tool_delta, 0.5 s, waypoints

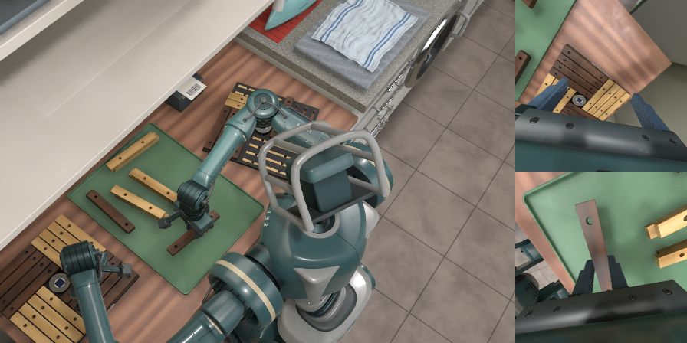R -85 1477 681, -1 100 0, -71 -1 71, 25. L -299 1342 453, 0 100 0, -18 0 -98, 110. Base. Camera 2399, 5 86 51, 100 -6 0

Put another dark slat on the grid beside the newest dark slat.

R312536495500500483476 L500499500500500500500 B500500500
